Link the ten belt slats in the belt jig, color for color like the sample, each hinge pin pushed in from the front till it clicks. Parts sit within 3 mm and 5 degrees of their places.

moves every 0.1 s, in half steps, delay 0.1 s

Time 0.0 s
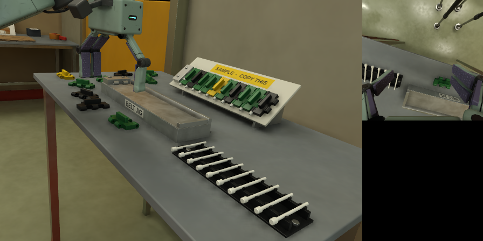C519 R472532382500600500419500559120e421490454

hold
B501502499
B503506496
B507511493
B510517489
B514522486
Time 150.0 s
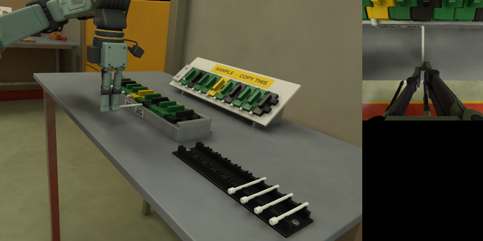C519 R459553421501600500560499420007e390507482

R481502536
R492502521
hold
hold
R500500500
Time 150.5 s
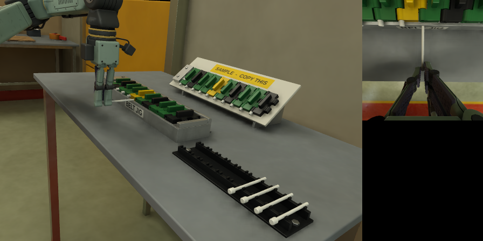C519 R455554428500600500560500420007e384507482

hold
R503500503
R507500505
R511502509
R515502511
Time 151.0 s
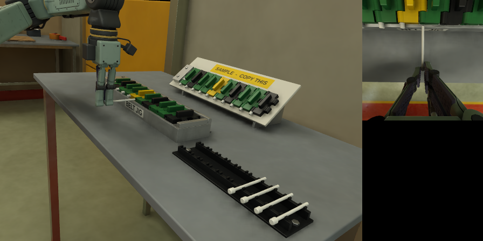C519 R456554429500600500560500420007e384507482

R523500517
R533498524
R541500531
R544500531
R537500526
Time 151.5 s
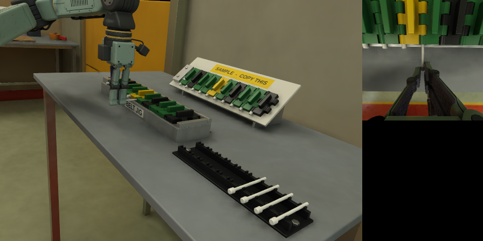C519 R465554435499600499559500420007e389508482

R531500523
R520500517
hold
hold
hold
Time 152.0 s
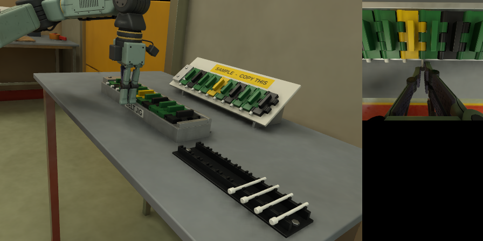C519 R469554438499600500559500419007e391508482

R500500500500500500500
hold
hold
hold
R500500500500500500510
R500500500500500500508
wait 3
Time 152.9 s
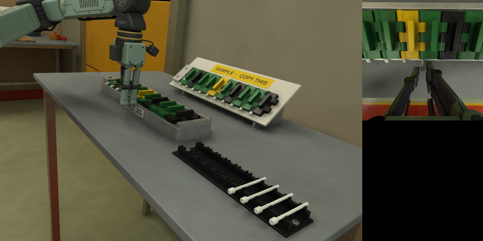C519 R469554438499600500559500419016e391508482

R491500492501498499500
R480500486
R475498484
R477498486
R480500496
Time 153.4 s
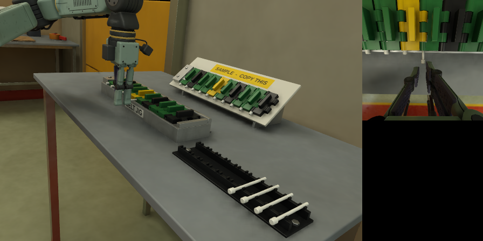C519 R464554435500600500560500420016e389507482

R484500509
R495500515
R508500515
R519500515
R523500517
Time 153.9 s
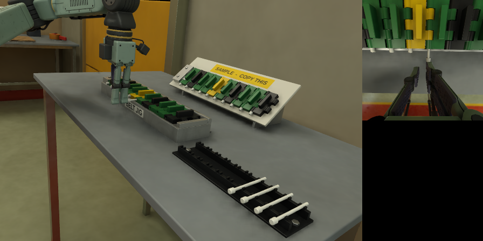C519 R463554438499600500560500420015e386508482

R526500520
R524502518
R518500514
hold
hold
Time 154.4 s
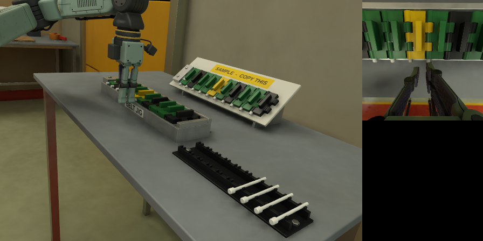C519 R467554441499600500559500419016e389508482

R496498496
R488496481
R495496456
R516496437
R538498423e579484489
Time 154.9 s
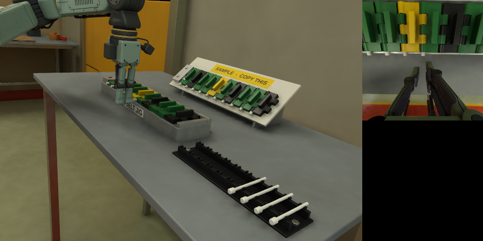C519 R467553432500600500560500420016e393505481

R554498417
R560498411
R560498411499500499500
R560498411
R561498413
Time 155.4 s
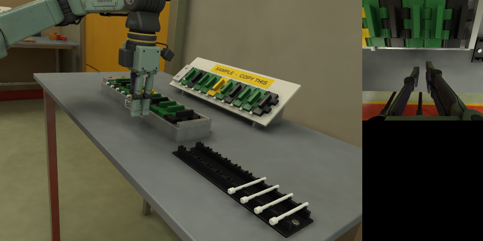C519 R483552409500600500560501420016e420499473

R561498413
R561498413e590494441
R561498413e586498437
R560498414e580496431
R560498414e575498428
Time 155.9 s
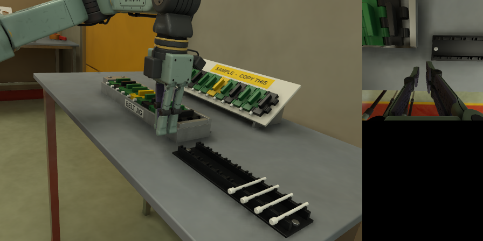C519 R500552384499600500560501420016e445496455

R560498414
R561498413
R561498413
R561498413
R561498416
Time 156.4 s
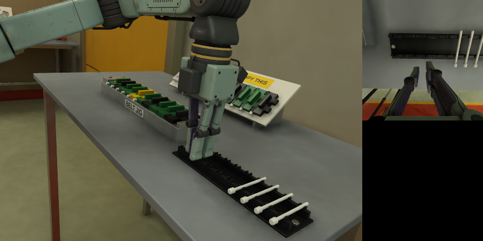C519 R514551363499600500560501420016e460496437

R554502425
R541508441
R526516466
R512522489
R504516499
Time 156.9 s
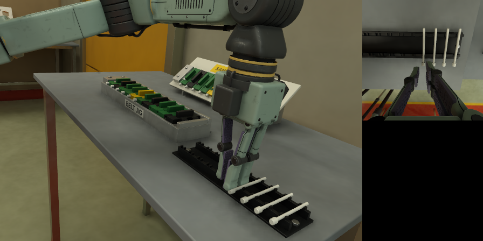C519 R525553347500600500560501420016e469499417

hold
hold
R500508500500502500500
R500518500
R500522500
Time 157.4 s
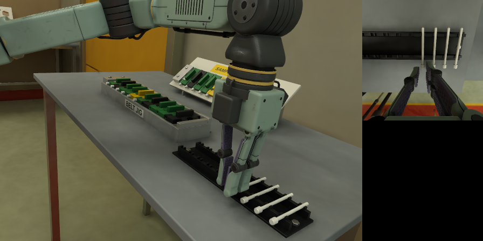C519 R526556347500600500559500419016e470500417

R501518501
R501510501
R500504500
hold
R500500500500500500484
